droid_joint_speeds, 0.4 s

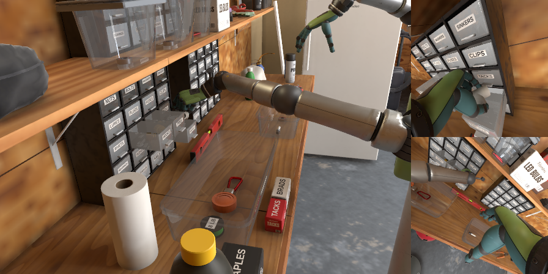R joints 143 23 -97 90 -68 79 -133, 462 0 424, 0 0 -100, 92 38 0, 96, tips 15 -12 123, 21 106 124, 4 106 125, -13 107 122, -28 104 102. L joints 103 16 -116 34 57 -63 98, 853 348 197, 46 15 -88, -41 -84 -36, 26, tips 15 -18 124, 16 -73 126, 7 -45 62, -10 -43 55, -22 -42 51. Camera -110 1143 653, 65 -63 -42, -71 -70 -6

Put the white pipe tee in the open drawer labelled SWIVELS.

[0.00, 0.00, 0.00, 0.00, 0.00, 0.00, 0.00, 0.00, 0.000, 0.000, 0.000, 0.000, 0.000, 0.000, 0.000, 0.000, 0.000, 0.000, 0.000, 0.000, 0.000, 0.000, 0.000, -0.22, -0.10, 0.03, -0.25, -0.08, 0.16, 0.03, 0.88, 0.000, 0.000, 0.000, 0.000, 0.000, 0.000, 0.000, 0.000, 0.000, 0.000, 0.000, 0.000, 0.000, 0.000, 0.000]
